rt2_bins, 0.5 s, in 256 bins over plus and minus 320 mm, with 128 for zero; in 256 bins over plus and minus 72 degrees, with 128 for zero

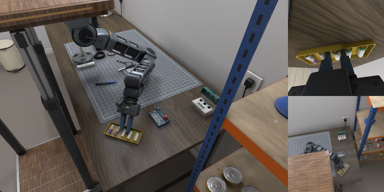R 335 -387 25, -41 -37 -83, 68 -74 -1, 23. Camera 157 -899 717, 35 65 -67, 88 -48 0

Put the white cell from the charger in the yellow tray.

0 128 128 132 128 127 128 199
